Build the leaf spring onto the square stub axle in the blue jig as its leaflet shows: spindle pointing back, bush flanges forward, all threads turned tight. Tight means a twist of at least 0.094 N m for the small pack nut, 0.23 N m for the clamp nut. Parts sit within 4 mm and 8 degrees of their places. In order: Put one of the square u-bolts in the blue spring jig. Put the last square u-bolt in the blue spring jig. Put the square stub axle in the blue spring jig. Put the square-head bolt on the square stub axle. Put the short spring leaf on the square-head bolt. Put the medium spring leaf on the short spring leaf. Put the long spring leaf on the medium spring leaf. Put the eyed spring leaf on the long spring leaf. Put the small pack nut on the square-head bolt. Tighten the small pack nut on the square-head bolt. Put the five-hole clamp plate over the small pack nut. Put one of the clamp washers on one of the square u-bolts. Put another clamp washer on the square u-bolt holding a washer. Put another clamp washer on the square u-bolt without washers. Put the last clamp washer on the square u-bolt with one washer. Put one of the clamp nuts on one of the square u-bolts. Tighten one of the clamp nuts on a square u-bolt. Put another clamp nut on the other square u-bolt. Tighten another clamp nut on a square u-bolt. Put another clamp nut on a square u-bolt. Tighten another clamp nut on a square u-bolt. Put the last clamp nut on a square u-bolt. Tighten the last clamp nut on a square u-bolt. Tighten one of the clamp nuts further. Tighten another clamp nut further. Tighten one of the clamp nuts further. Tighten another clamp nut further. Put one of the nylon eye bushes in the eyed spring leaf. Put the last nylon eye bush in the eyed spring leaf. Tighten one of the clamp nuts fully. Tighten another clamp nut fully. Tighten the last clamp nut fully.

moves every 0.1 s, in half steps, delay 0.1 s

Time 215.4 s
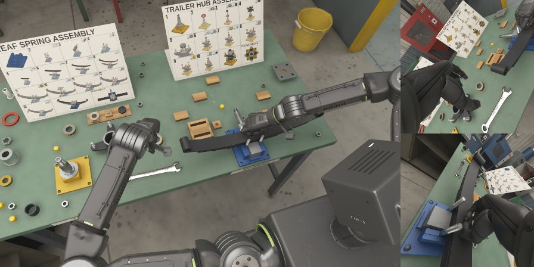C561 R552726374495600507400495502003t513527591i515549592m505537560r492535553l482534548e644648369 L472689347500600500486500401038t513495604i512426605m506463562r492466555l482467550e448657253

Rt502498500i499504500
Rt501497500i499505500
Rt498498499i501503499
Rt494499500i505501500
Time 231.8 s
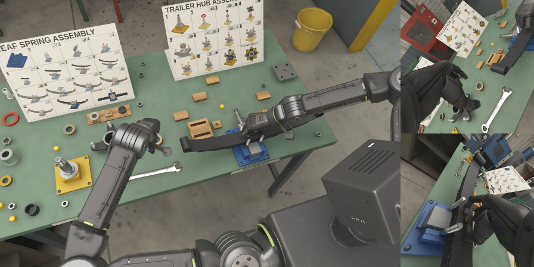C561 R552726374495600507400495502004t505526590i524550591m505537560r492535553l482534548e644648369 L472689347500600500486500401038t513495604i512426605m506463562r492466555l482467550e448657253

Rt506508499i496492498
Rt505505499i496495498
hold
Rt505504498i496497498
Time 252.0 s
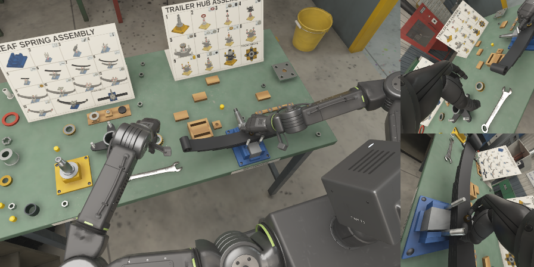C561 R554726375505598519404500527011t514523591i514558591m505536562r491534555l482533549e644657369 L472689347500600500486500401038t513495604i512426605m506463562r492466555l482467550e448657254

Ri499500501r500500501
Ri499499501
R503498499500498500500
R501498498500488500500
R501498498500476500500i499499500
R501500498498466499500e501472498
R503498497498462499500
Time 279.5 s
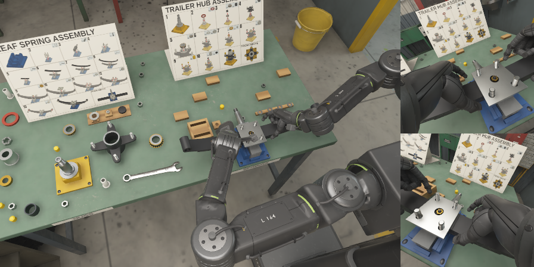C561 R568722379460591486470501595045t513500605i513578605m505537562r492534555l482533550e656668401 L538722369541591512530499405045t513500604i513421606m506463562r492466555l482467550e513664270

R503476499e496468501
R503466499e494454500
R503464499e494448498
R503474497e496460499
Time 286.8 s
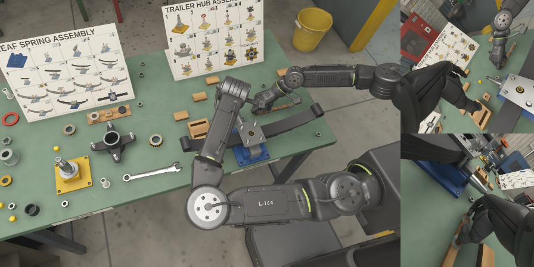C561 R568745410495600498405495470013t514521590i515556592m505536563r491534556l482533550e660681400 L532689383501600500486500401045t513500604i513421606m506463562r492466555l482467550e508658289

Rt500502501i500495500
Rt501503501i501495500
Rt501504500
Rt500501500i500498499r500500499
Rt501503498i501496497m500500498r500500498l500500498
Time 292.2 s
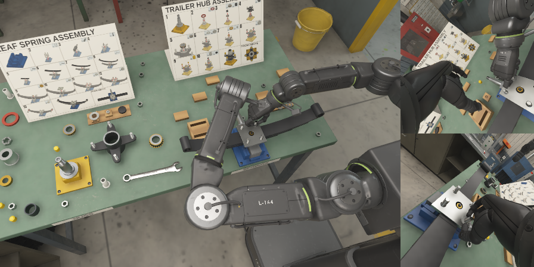C561 R556724383499600497405498470009t513524591i515553592m505538553r492535547l482535543e653674399 L532689383501600500486500401045t513500604i513421606m506463562r492466555l482467550e508657289

Rt500499500i500501500r500499500
Rt500498500i500501500r500499500
Rt500497500i500502500
Rt499495500i499507500m500499503r500500502l500499502
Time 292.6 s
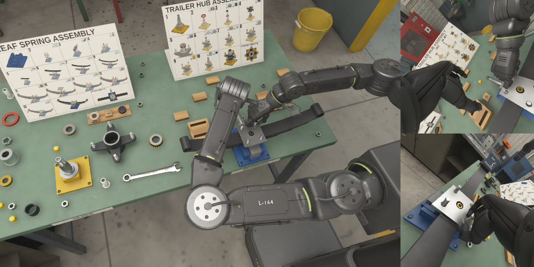C561 R556724383499600497405498470009t514523590i515553592m505538553r492535547l482535543e653675398 L532689383501600500486500401045t513500604i513421606m506463562r492466555l482467550e508657289

Rt500496500m500499506r500499503l500499503
Rm500499507r500499506l501498504
Rm500500505l501499504
Rm500500504l500500503
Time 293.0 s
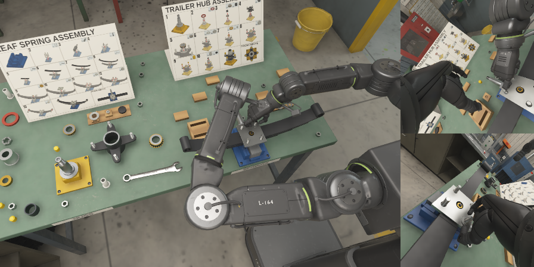C561 R556724383499600497405498470017t513518590i514560592m505536558r492534550l482534545e653675398 L532689383501600500486500401045t513500604i513421606m506463562r492466555l482467550e508657289

Rr500500502l500500502
Rm500500502r500500502
Rl500500501
Rl500500501
Rl500500501
hold
R504496499
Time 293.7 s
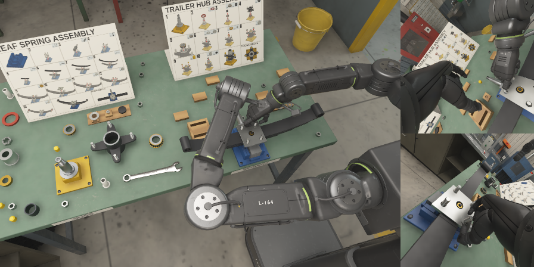C561 R556724383499600497405498470018t513518590i514560592m505536562r492534555l482533549e653675398 L532689383501600500486500401045t513500604i513421606m506463562r492466555l482467550e508657289

R508484507
R517474518i500501499
R534484540
R548504561502500501500
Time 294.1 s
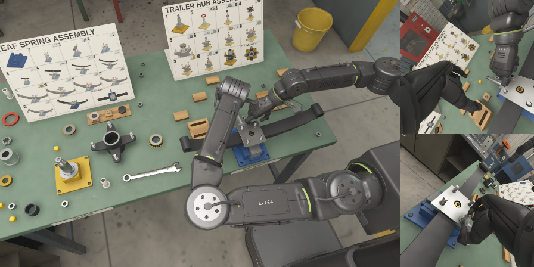C561 R558722385499600497405498470018t513518590i514561592m505536562r492534555l482533550e654674399 L532689383501600500486500401045t513500604i513421606m506463562r492466555l482467550e508657289

R559526577
R562540582501500503500
R562548582
R561552580501500503500e549530505
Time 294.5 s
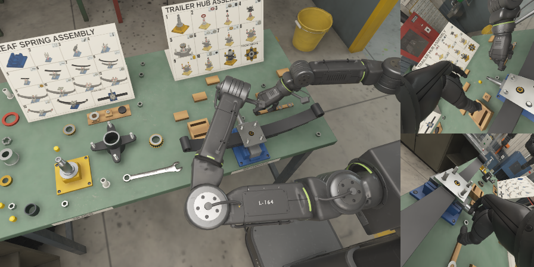C561 R568726398498600498405497470018t513518590i514561591m505536562r492534555l482533550e663677402 L532689383501600500486500401045t513500604i513421606m506463562r492466555l482467550e508657289

R557552572501500503500e539528502
R548548561501500503500e530526499
R536542545501500503500e520524496
R525532529
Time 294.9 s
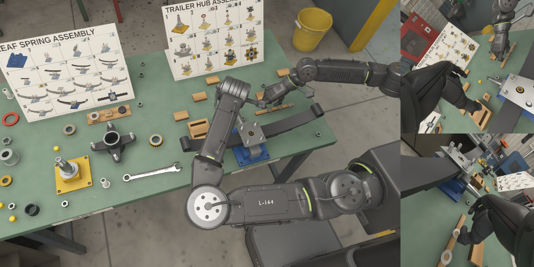C561 R577735411496600498405496470018t513518590i514561591m505536562r492534555l482533550e671682403 L532689383501600500486500401045t513500604i513421606m506463562r492466555l482467550e508657289

R515522513
R507512504
hold
R503502499
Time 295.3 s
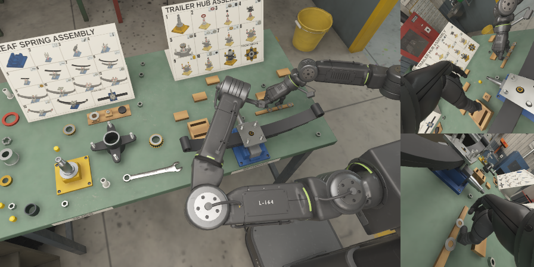C561 R579739414496600499405495470018t513518590i514561591m505536562r492534555l482533550e672685402 L532689383501600500486500401045t513500604i513421606m506463562r492466555l482467550e508657289

hold
hold
hold
R501510498
R501520498
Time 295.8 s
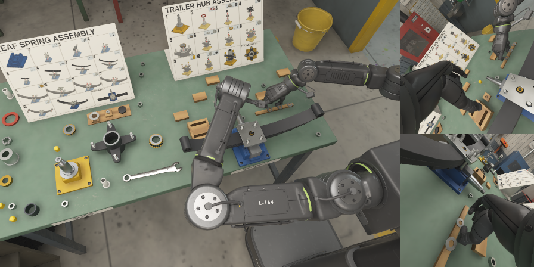C561 R579740414496600499405495470018t513518590i514561591m505536562r492534555l482533550e672685402 L532689383501600500486500401045t513500604i513421606m506463562r492466555l482467550e508657289

R501526496
R503522499499500502500
R503514499
hold
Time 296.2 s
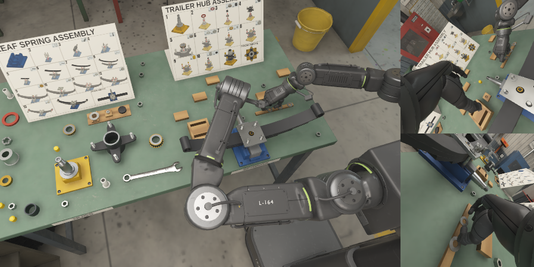C561 R579744413495600498405495470018t513518590i514561591m505536562r492534555l482533550e672687401 L532689383501600500486500401045t513500604i513421606m506463562r492466555l482467550e508657289

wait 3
R503500499
R503502499
R503504499
hold
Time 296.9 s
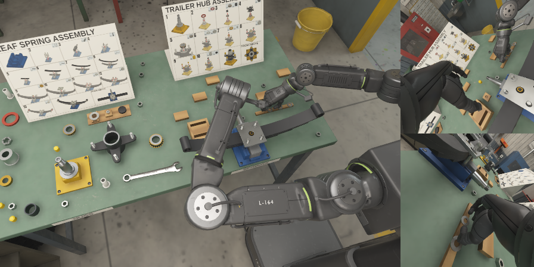C561 R579745413495600498405495470018t513518590i514561591m505536562r492534555l482533550e672688400 L532689383501600500486500401045t513500604i513421606m506463562r492466555l482467550e508657289

R503502499
Rt500503500i500498500
R503502499t501505500i501495500
hold
Ri501495500
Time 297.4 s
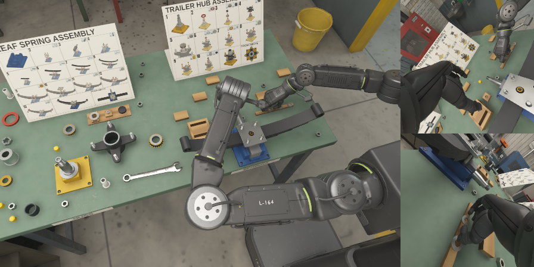C561 R579745414495600498405495470016t514519590i514560591m505536562r492534555l482533550e671688400 L532689383501600500486500401045t513500604i513421606m506463562r492466555l482467550e508657289

Ri500496500
Ri500496500
Rt500502500i500496500
Rt500503500i500496500
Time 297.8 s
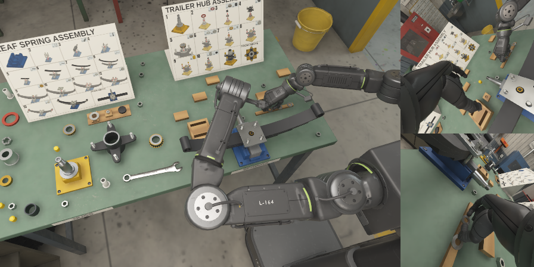C561 R579746414495600498405495470010t514523590i515554591m505536562r492534555l482533550e671688400 L532689383501600500486500401045t513500604i513421606m506463562r492466555l482467550e508657289

Rt500499500i500499500
Rt500502500i500497499m500500499r500500499
Rt501504499i501496498m500500497r500500498l500500498
R503502497l501500498
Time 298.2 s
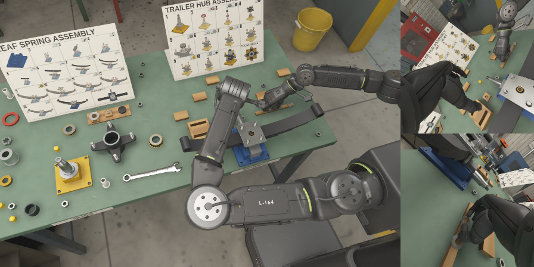C561 R579746414495600498405495470009t514523590i515553591m505536562r492534555l482533550e671688400 L532689383501600500486500401045t513500604i513421606m506463562r492466555l482467550e508657289

Rm500500497r500500497
Rm500500497l501500498
Rr500500498
hold
Rt500503499m500501498r500501498l500500498
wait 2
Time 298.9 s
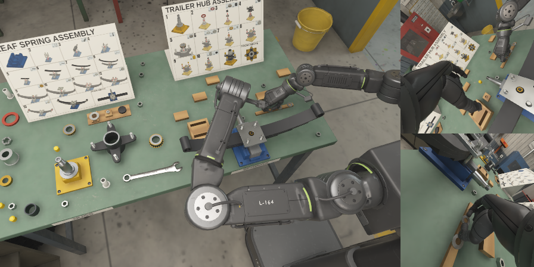C561 R579745414495600498405495470009t514524590i515554591m505537556r492534551l483533546e671688400 L532689383501600500486500401045t513500604i513421606m506463562r492466555l482467550e508657289

R503496499
R503490499
R503484499
R503480499t500505498i501494498m500500499r499501499l500501499
R503480499
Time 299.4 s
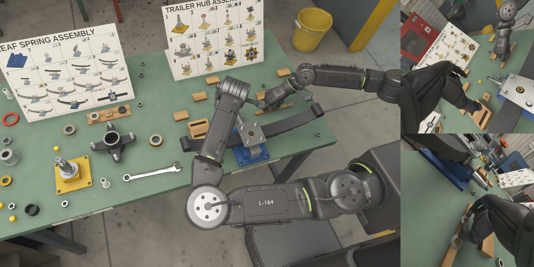C561 R579744414495600498405495470009t514524590i515553592m505537555r492534550l482533545e672688401 L532689383501600500486500401045t513500604i513421606m506463562r492466555l482467550e508657289

R503482497
R501486496m500500498r500501498l500501499
hold
R503496499
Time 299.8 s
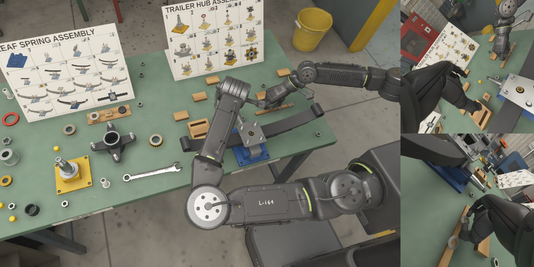C561 R579741413495600498405495470009t514524591i515553592m505537554r491535549l482534544e672686401 L532689383501600500486500401045t513500604i513421606m506463562r492466555l482467550e508657289

hold
hold
R487486496
R468472494
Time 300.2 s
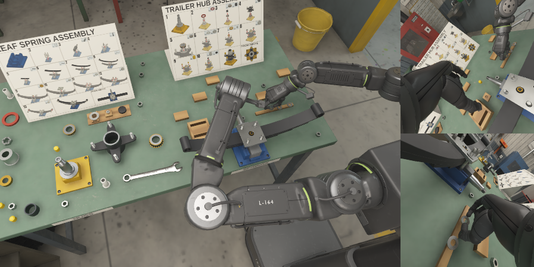C561 R579741413495600498405495470009t514524591i515553592m505537553r492536547l482535543e672686401 L532689383501600500486500401045t513500604i513421606m506463562r492466555l482467550e508657289

R442456490
R423448486503500499500
R412442472
R411440457e414460479
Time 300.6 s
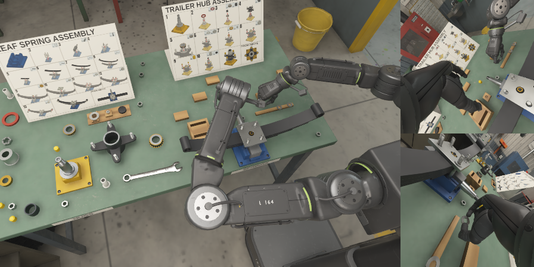C561 R568734412496600498405495470009t514524591i515553592m505537553r492536547l482535543e664683400 L532689383500600500486500401045t513500604i513421606m506463562r492466555l482467550e508657289

R419442437
R430446421
R443450407502502501500
R452454399
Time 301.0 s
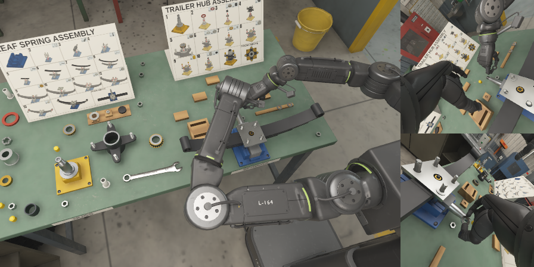C561 R555725403496600499405496470009t514524591i515553592m505537553r492536547l482535543e651677397 L532689383501600500486500401045t513500604i513421606m506463562r492466555l482467550e508657289

R462462402502500501500
R467470412
R476480430e473480485
R483490448
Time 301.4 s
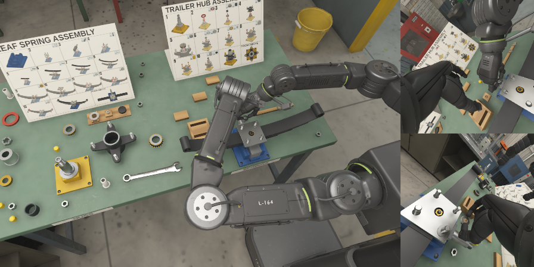C561 R546718385496600500405496470009t514524591i515553592m505537553r492536547l482535543e644672394 L532689383501600500486500401045t513500604i513421606m506463562r492466555l482467550e508657289

R493496470
R498502485
hold
R503500497
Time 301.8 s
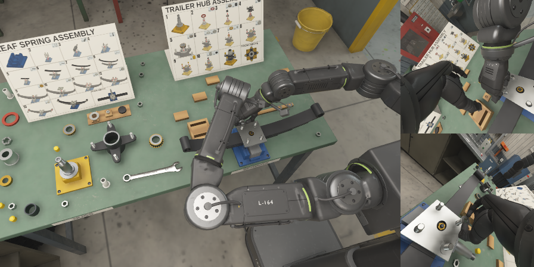C561 R544717380496600500405496470009t514524591i515553592m505537553r492536547l482535543e642670393 L532689383501600500486500401045t513500604i513421606m506463562r492466555l482467550e508657289

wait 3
R501500496
R502504494502500501500
R502506494
R503508497
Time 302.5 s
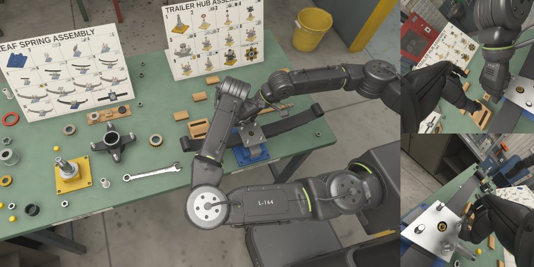C561 R544718379496600500405496470009t514524591i515553592m505537553r492536547l482535543e641671393 L532689383501600500486500401045t513500604i513421606m506463562r492466555l482467550e508657289

R503512499
R503516499
R503518499
R503518499
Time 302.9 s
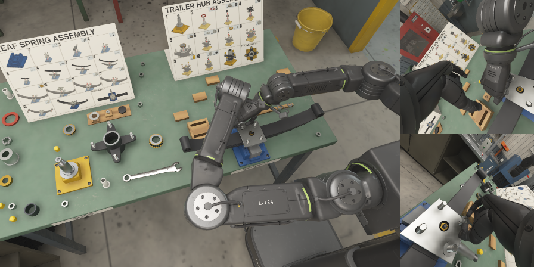C561 R544720379496600501405496470009t514524591i515553592m505537553r492536547l482535543e641672393 L532689383501600500486500401045t513500604i513421606m506463562r492466555l482467550e508657289

R503516499
R503512497
R503508497
Rt501504499i501495498
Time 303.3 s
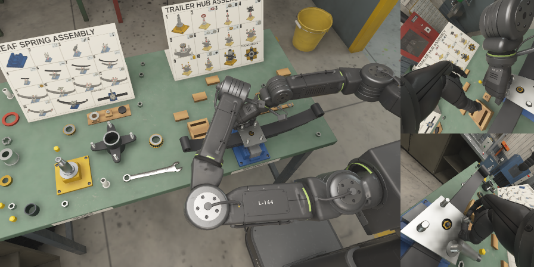C561 R544723379496600501405496470009t514524591i515553592m505537553r492536547l482535543e641674392 L532689383501600500486500401045t513500604i513421606m506463562r492466555l482467550e508657289

Rt500501499i500498499
Rt500499500i500501500
Rt500498500i500502500
Ri500503500
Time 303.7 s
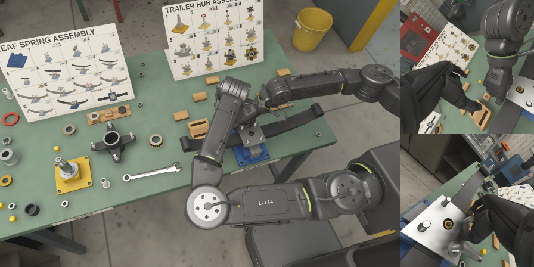C561 R544724379496600501405496470009t515524591i515553592m505537553r492536547l482535543e641674392 L532689383501600500486500401045t513500604i513421606m506463562r492466555l482467550e508657289

Rt499495500i499506500m500499503r500500501l500500501
Ri499506500m500500505l501498503
Rm500500506r500498505l500498504
Rm500500505r500499503l500499502
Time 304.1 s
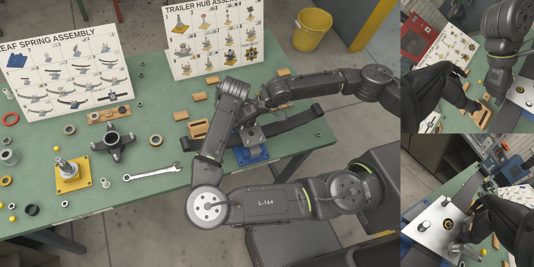C561 R544724379496600501405496470016t514519591i514559592m505537555r492536548l482534544e641674392 L532689383501600500486500401045t513500604i513421606m506463562r492466555l482467550e508657289

Rm500500504r500497504l500500502
Rm500500503r500498503
Rm500500502r500499503
Rl500500501
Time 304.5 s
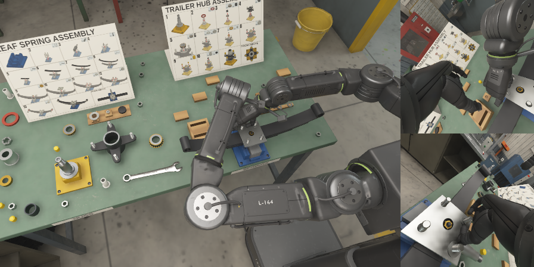C561 R544724379496600501405496470018t513518591i514561592m505537561r492533553l482533547e641674392 L532689383501600500486500401045t513500604i513421606m506463562r492466555l482467550e508657289

Rm500500501l500500501
Rm500500501r500501501l500500501
Rl500500501
R504496499m500500501l500500501
R508480502
R516464509l501500501
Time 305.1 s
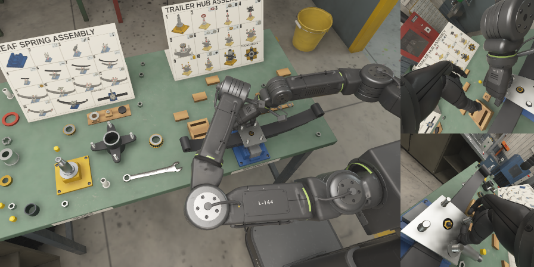C561 R544724379496600501405496470018t513518591i514561592m505537563r492534555l482533549e641674392 L532689383501600500486500401045t513500604i513421606m506463562r492466555l482467550e508657289

R539468529
R564484550t500499500
R583504568e579506542
R592518575498500499500e582512539
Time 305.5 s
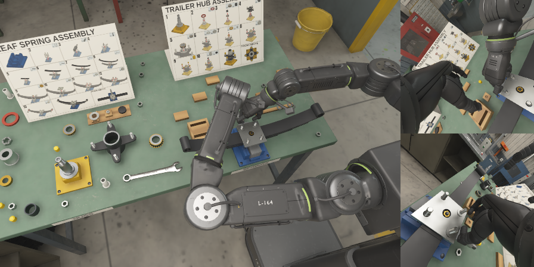C561 R551719385495600501405496470018t513518591i514561592m505537563r492534555l482533550e647672396 L532689383501600500486500401045t513500604i513421606m506463562r492466555l482467550e508657289

R595528576498500499500e584518533
R594530576e586522525
R595530576498500499500e584522520
R595530576e579522515
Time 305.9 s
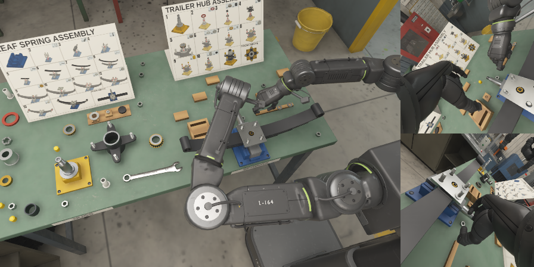C561 R567724398495600500405495470019t513517591i514561592m505537563r492534555l482533550e663675402 L532689383501600500486500401045t513500604i513421606m506463562r492466555l482467550e508657289

R595530576498500499500e577522510
R592530575e572522504
R578540565498500499500e555526498
R560552548e535530494
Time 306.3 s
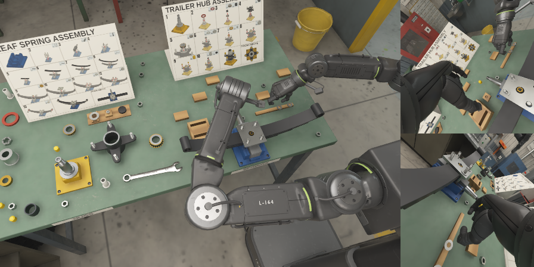C561 R583729412495600499405495470019t513517591i514561592m505537563r492534555l482533550e678678404 L532689383501600500486500401045t513500604i513421606m506463562r492466555l482467550e508657289

R537552528e517528493
R519544512500500500500e504524493
R508530502e497516495
R504516499
